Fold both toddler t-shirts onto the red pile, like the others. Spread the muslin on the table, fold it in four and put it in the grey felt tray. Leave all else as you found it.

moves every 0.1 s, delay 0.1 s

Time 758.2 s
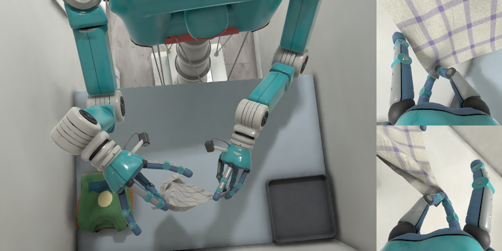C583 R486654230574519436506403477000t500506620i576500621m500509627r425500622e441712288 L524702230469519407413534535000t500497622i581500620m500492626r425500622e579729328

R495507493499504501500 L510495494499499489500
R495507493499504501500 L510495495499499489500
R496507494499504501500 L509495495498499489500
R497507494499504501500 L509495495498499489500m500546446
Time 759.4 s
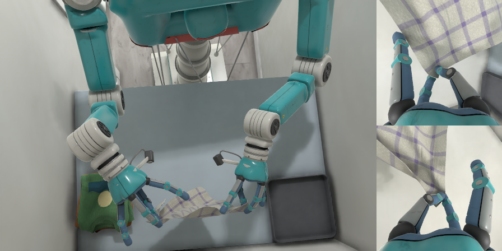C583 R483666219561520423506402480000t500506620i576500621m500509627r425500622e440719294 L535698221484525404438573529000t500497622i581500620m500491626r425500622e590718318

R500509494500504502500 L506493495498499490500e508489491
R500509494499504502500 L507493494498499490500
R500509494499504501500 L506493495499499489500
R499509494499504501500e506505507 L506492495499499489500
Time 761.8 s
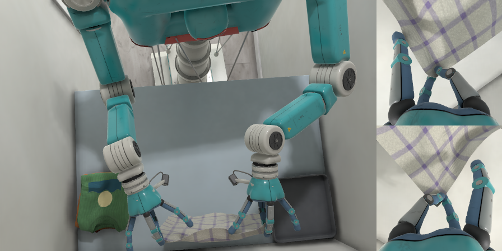C583 R483687206540521411509402481000t500506620i576500621m500510627r425500622e445726303 L544687211504521402493598521000t500496621i581500620m500491626r425500622e595700306

hold
hold
hold
hold
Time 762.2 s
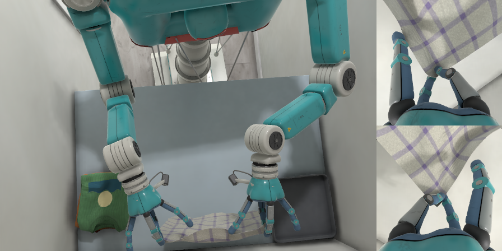C583 R483687206540521411509402481000t500506620i576500621m500510627r425500622e445726303 L544687211504521402492598521000t500496621i581500620m500491626r425500622e595700306

hold
hold
hold
hold
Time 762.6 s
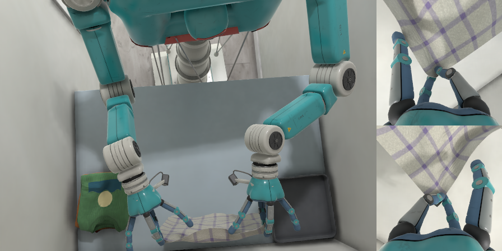C583 R483687206540521411509402481000t500506620i576500621m500510627r425500622e445726303 L544687211504521402492598521000t500496621i581500620m500491626r425500622e595700306

hold
hold
L499498501e489515505
Le478526509
Le473528511
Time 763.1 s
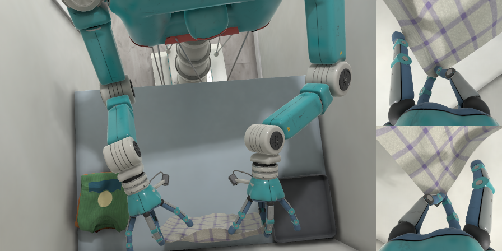C583 R483687206540521411509402481000t500506620i576500621m500510627r425500622e445727303 L544687211503521402492597521000t500496621i581500620m500491626r425500622e591705308

Le471524512
L500498502e469522512
Lt500472471e467519512
L499498501e470515511
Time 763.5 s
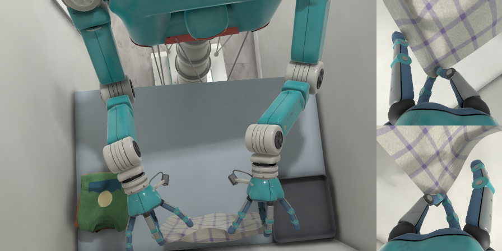C583 R483687206540521411509402481000t500506620i576500621m500510627r425500622e445726303 L544687211504521402492598521000t500496621i581500620m500491626r425500622e577715313

Le483507506
L500499501
hold
hold
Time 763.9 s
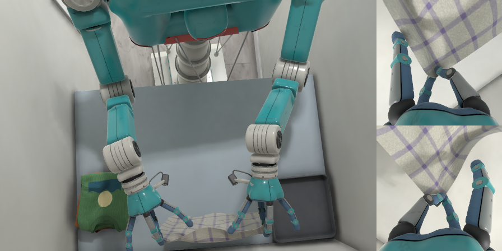C583 R483687206540521411509402481000t500506620i576500621m500510627r425500622e445726303 L545687211504521402492598521000t500496621i581500620m500491626r425500622e573716314

hold
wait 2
R500503502 L500503502
R500508504501500500500 L500508504501501499500
R500515506502500500500 L501514506502502499500
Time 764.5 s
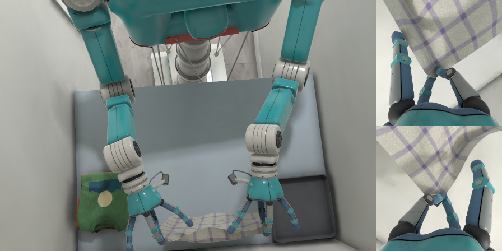C583 R483688206540521411509402481000t500506620i576500621m500510627r425500622e445727303 L544688211504521402493598521000t500496621i582500620m500491626r425500622e573717315

R500520508503500501500 L503520508503502499500
R500523510503500502500 L503523510503502498500t500472472
R500525512504500502500 L502525512504503498500
R501525514504500501500 L502525513504503498500
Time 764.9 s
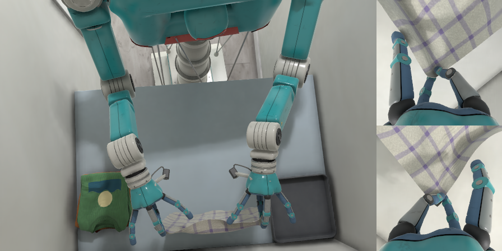C583 R483699210539527412511404476000t500506620i576500621m500510627r425500622e444732310 L545699215501526404496596526000t500495621i582500620m500491626r425500622e576723320

R501524515504500501500 L502524514504503498500
R500523515503500501500 L502523516504503498500
R500521516503500502500 L502522517504502498500
R500520517504500502500 L502521517504502499500
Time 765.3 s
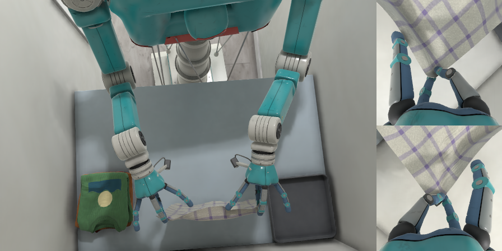C583 R483710217539532413513405471000t500506619i576500621m500510627r425500622e443736318 L546710221498532405500595532000t500495621i582500620m500491626r425500622e579728327

R501519518505500502500 L501519518505503499500
R501518521505499502500 L501517520505503499500
R501517523504500502500 L501517522505503499500
R501516524504500502500e504508523 L501516524505503500500
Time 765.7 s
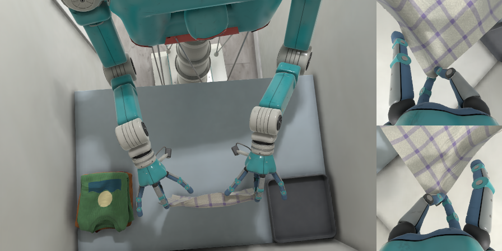C583 R483719225538539416516408465000t500507619i576500621m500510627r425500622e443739326 L547719230494539408503592539000t500495620i582500619m500491626r425500622e582732334

R501515525505500502500 L501515525505503500500
R500515525505500502500 L501516525505503499500
R500516524505500502500 L500516524505503499500e510507517
R500517524505500502500 L500517523506503499500m500547445e510506516
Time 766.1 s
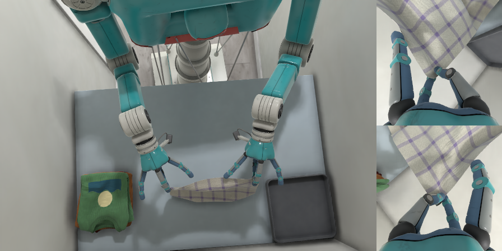C583 R483725234537545419518411459000t500507619i576500621m500510627r425500622e444742334 L547725239491545411505589544000t500495620i582500619m500490626r425500622e585735340

R500517523505500502500 L500517523506503499500e509505516
R499516523505500502500m500451443 L499517523506504499500
R499516523505500502500 L500516522506504499500
R500517522506500503500 L500517522506503499500
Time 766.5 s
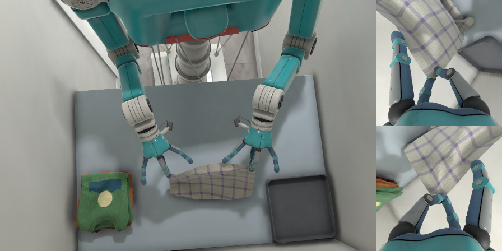C583 R483733244535552422521415452000t500507619i576500621m500510627r425500622e444743343 L547733249487552416509585552000t500495620i582500619m500490626r425500622e589738347

R500517522506499503500 L500517523505503499500
R499517523505500502500 L499517523505504499500
R499518523505500502500t500525474 L499517522506504499500
R499517523505500502500 L499517522506504499500
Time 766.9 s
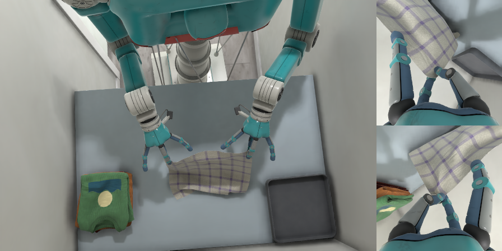C583 R483742255533560427524420445000t500507619i576500621m500510627r425500622e443744354 L546742260483560422514580559000t500495620i582500619m500490626r425500622e592740356

R499517522505500503500 L499517522506504499500
R499517523506500503500 L499517523506503499500
R499517523506500502500 L499517523506503499500
R499516523505500502500 L499516523505502499500
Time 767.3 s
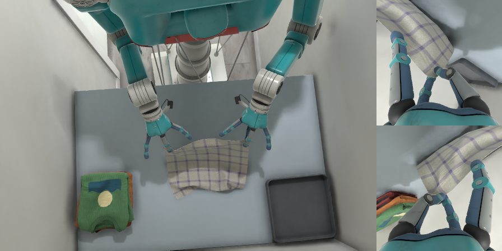C583 R482749264531566432527425439000t500507619i576500621m500510627r425500622e442744361 L546750269481566428517575564000t500495620i583500619m500490626r425500622e594741361

R498516523505500503500 L499516523506501498500
R498516523506500503500 L498517523506501498500
R498517523506500502500 L498517522506500498500
R499517523506500502500 L498516523506500498500
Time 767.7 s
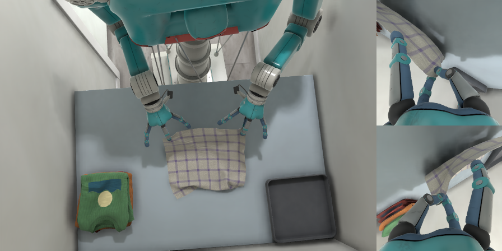C583 R481758275528574438530432433000t500507619i576500621m500510627r425500622e441742372 L545758280482574435520568571000t500495620i583500619m500490626r425500622e595742371

R499516523506500503500 L498516523506500498500
R499516523506500503500 L498516523506500498500
R499516523505500502500 L498516523506500499500
R498516524505500502500 L498515523506500499500
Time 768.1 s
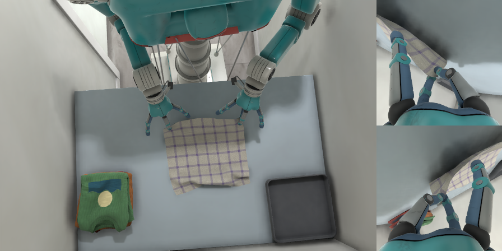C583 R481766285525579445532439427000t500507619i576500621m500510627r425500622e440740380 L544766290484579442522561576000t500495620i583500619m500490626r425500622e594742377

R498515524506500503500 L498515524506500498500
R499514524507500503500 L498514524507500498500
R499513524507499503500 L498514524507500498500
R498512523506500503500 L498512523507500498500
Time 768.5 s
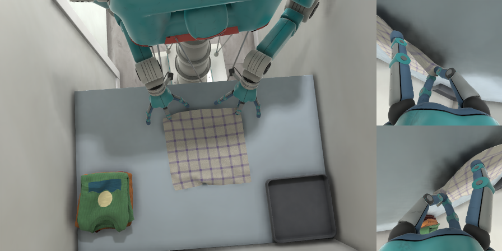C583 R480772294522585451534447423000t500507619i576500621m500510627r425500622e439738385 L544772299486585449523553581000t500495620i583500619m500490626r425500622e594742382

R499510521506500502500 L499510520506500498500
R499507515504500502500 L499507516505500499500
R499505510503500502500 L499505511503500499500
R500502505
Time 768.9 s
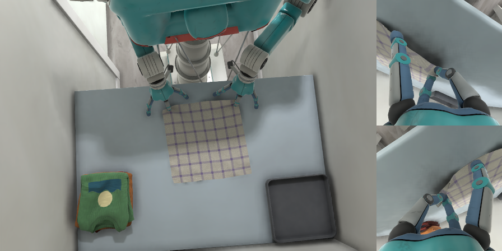C583 R479777303519589458537454419000t500507619i576500621m500510627r425500622e439736391 L543777307488589456524546585000t500495620i583500619m500490626r425500622e593742388

hold
hold
Rm500451442 L500499500
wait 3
R500500499 L500500499
hold
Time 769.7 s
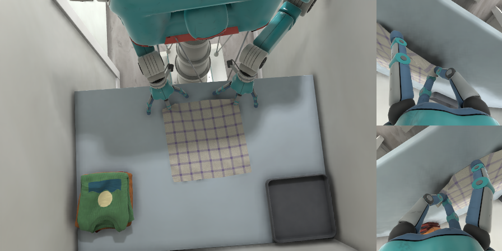C583 R480777303519589458537454419000t500507619i576500621m500510627r425500622e439736391 L543777308488589456524546585000t500495620i583500619m500490626r425500622e593742388

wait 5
Rt500524476m500451446 Lt500474473m500547447
Rt500514486i505500498m500460462r495500498 Lt500483484i504500497m500539463r495500498
Rt500492499i511500494m500484485r486500492 Lt500506498i507500495m500514487r488500494
Rt500472505i515500491m500507495r484500491 Lt500524504i512500491m500492496r483500489
Rt500474505i514500491m500511496r486500491 Lt500522503m500488497r486500490
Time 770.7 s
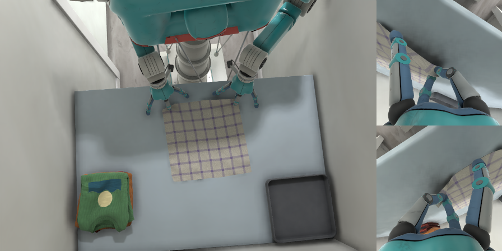C583 R480777303519589458537454419000t500505617i582500618m500510625r417500618e439736391 L543777307488589456524546585000t500497619i585500617m500491625r418500619e593742388

Rt500473505i510500492m500514498r490500492 Lt500526504m500487499r490500492
Rt500489501i507500494m500510501 Lt500511501i505500495m500491501r494500495
Rt500498500i503500497m500504501 Lt500503500m500497501
Rt500503500m500500501r498500498 Lt500498500
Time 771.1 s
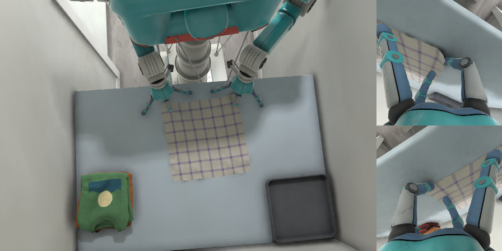C583 R480777303519589458537454419030t500477623i593500611m500520622r407500611e439736391 L543777307488589456524546585030t500523623i594500610m500480622r406500610e593742388

Rm500499501r498500498 Li502500498r499500499
Rr498500498 Li502500498
Li502500498
Rr496500496
Li502500498
Li504500496
hold
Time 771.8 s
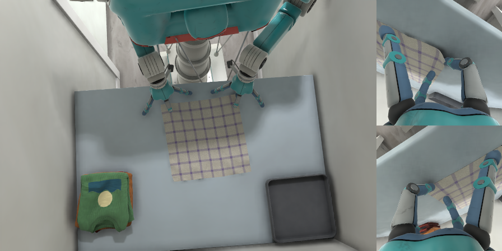C583 R480777303519589458537454419027t500480623i593500611m500520623r408500612e439736391 L543777307488589456524546585028t500521623i592500612m500479623r404500609e593742388

L500499501
R499499502501500500500 L500499502501499500500
R498499503502500500500 L500499504502499500500
R497499505503500501500 L500498506503498499500
R496499507504500502500e504498503 L500498509504497499500
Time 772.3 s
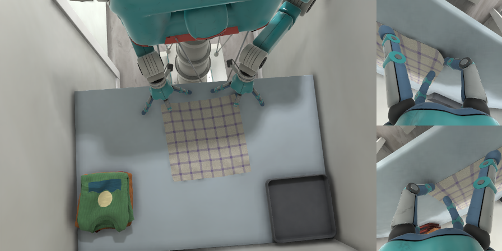C583 R479777304518590461537457418027t500480623i593500611m500520623r408500612e439736391 L543777309489590458523543587028t500521623i592500612m500479623r404500609e592742388

R495499509505500502500 L500499510505496499500
R494498510505501502500 L500498511506495499500
R494497511504503502500 L499497511505494499500
R495495511504505502500 L499495511504494499500
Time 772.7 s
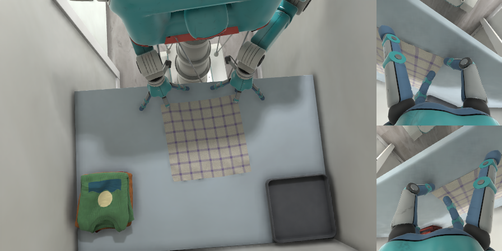C583 R477777308515593466537463415027t500480623i593500611m500520623r408500612e440735392 L543777313493593464518537591028t500521623i592500612m500479623r404500609e590742389

R497493507503505501500e504499503 L499493508504495499500
R499492503502505501500e501502498 L500492503503496499500
R499491500502504501500e499503495 L500491500502496500500
R500489500502503501500e498503494 L500489499501496500500
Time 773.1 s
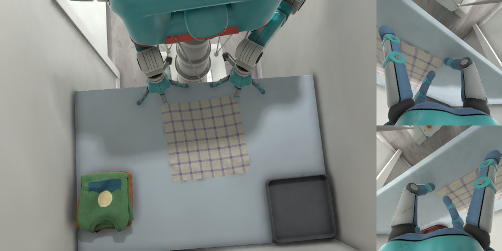C583 R475774310511595469531468410027t500480623i593500611m500520623r408500612e441735393 L543774316496595468511532594028t500521623i592500612m500479623r404500609e585743390

R501488500501503500500e498503493 L501488499501497500500
R501488499500503500500e499503494 L500488499501497500500
R501490498500502500500e501502495 L500490499
R501493499e503501497 L500493499500499500500
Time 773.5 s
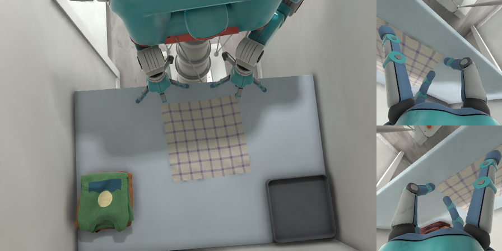C583 R475770310509595470527468409027t500480623i593500611m500520623r408500612e441736391 L543770316497595469507531595028t500521623i592500612m500479623r404500609e583743389

Re502501498 L500496500
hold
L500498500
hold
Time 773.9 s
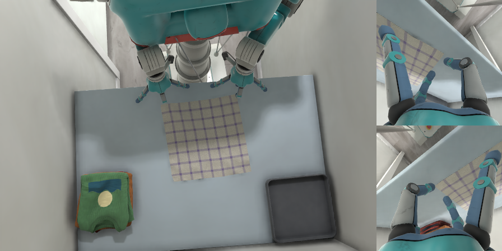C583 R476769310509595470527469409027t500480623i593500611m500520623r408500612e442736390 L543769316497595469507531595028t500521623i592500612m500479623r404500609e582744388

hold
hold
Re494502495
Re482506488
R500499500500501500500e473508481
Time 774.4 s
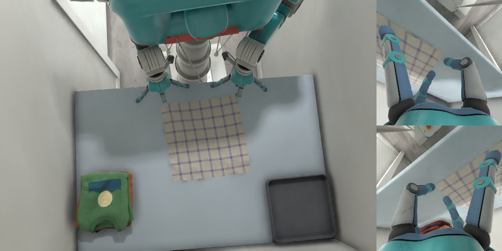C583 R476769310509595470527469409027t500480623i593500611m500520623r408500612e438737388 L543769316497595469507531595028t500521623i592500612m500479623r404500609e582744388

Re471508478
Re475506480
hold
hold
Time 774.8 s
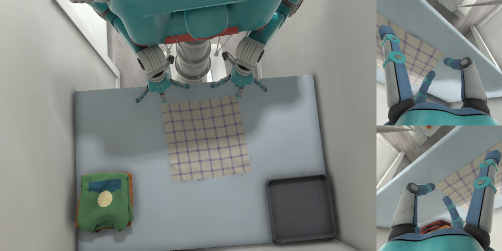C583 R476769310509595470526469409027t500480623i593500611m500520623r408500612e428740381 L543769316497595469507531595028t500521623i592500612m500479623r404500609e582743388

R500498499m500499500 L500499500r499500500
R501498495t500501500i502500498 L501498495499499500500t500497499i504500497m500504499
R502497489499501500500 L502497489498498500500t500494498i502500498m500509497r502500502
R503496481498502500500 L503497482498496499500t500498499i503500497m500503499r501500501
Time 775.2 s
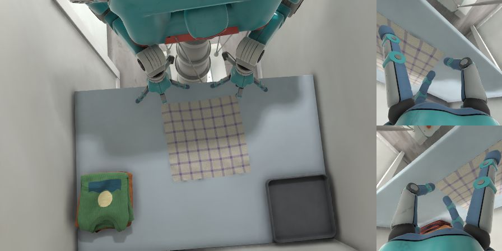C583 R476769309509595470526468409026t500480623i593500612m500520623r408500612e430741379 L544768314498595469506532595026t500519623i593500611m500481623r403500608e582744387

R505495474497502499500i502500498 L504496477497495499500t500501501i502500498m500498501e498502482
R505496468496502499500i504500496 L504495472496495500500r499500499
R506496465496503499500 L504496468495495500500t500502501
R506497465496503499500 L505497467495494500500
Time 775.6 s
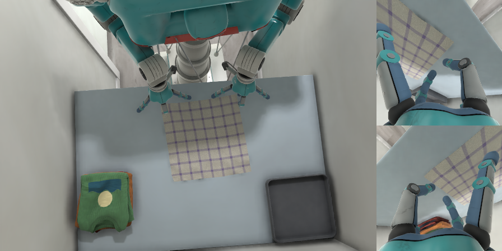C583 R478767296509593465523464410025t500481623i592500612m500520623r408500612e434743369 L545767303501593464499536593025t500519623i596500609m500481623r404500609e581744378

R506497465496503500500 L505498467496494500500
R506498464500502500500 L504498466501495500500
R507499463505502501500 L504499465505497501500
R507501462507502501500 L504500465507497501500
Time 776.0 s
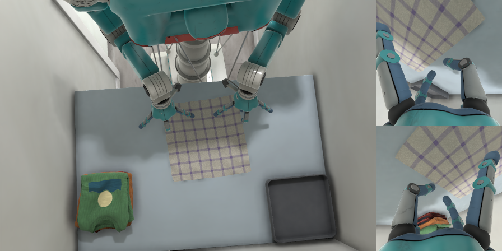C583 R481767281508593463519462409025t500481623i592500612m500520623r408500612e441744354 L547767289504593463492538592026t500520623i596500609m500481623r404500609e577744365

R507501463507501501500 L504501465507497501500
R506501464507501502500 L503501466507498500500
R506502464508502502500 L503502465508498501500
R506504464508502501500 L504503465508497501500
